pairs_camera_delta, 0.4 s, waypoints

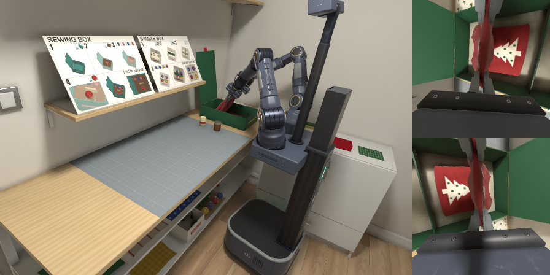R 220 -319 1834, -60 65 47, -67 -73 15, 7. L 155 -279 1739, -43 53 73, 66 74 -15, 8. Base. Camera 684, 9 -89 -45

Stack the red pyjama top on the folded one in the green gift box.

R: position x=+31 y=+70 z=+8 rotation rx=-0.9 ry=+0.3 rz=-0.9 grip=-3 | L: position x=+32 y=+70 z=+8 rotation rx=-0.6 ry=+0.4 rz=-1.2 grip=-1
